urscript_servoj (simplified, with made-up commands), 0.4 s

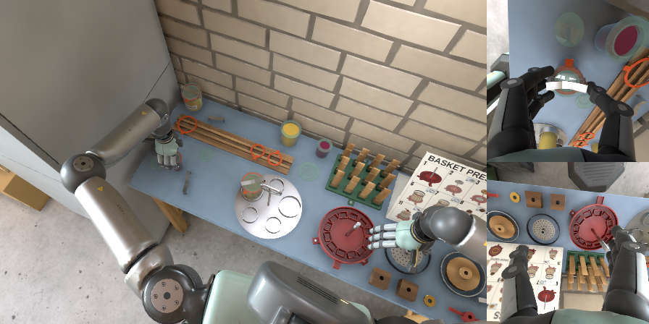R joints 142 63 -127 142 -80 22 73, 351 -290 267, -1 0 -100, 0 100 0, 126, tips 0 -75 145, 23 74 147, 0 74 147, -23 74 147. L joints 101 60 -121 84 -69 8 -62, 532 467 94, -1 0 -100, 100 7 -1, 58, tips 0 37 145, 23 -29 146, 0 -39 147, -23 -29 146. Torso joints 782. Base. Camera 50 68 1291, 40 11 -91, 24 -97 -1
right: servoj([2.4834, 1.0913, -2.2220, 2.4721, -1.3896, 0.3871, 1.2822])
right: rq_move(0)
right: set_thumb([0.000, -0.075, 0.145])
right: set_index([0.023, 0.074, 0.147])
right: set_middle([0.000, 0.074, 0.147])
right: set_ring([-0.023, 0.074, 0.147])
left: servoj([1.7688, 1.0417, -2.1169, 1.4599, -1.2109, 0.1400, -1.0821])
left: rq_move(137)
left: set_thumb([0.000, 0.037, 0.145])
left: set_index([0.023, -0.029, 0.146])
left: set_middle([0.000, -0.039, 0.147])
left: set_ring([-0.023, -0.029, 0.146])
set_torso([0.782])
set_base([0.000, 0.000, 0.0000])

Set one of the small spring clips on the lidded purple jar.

left: rq_move(128)
left: set_thumb([0.000, 0.041, 0.145])
left: set_index([0.023, -0.034, 0.146])
left: set_middle([0.000, -0.041, 0.147])
left: set_ring([-0.023, -0.034, 0.146])
set_base([0.000, 0.000, 0.0001])
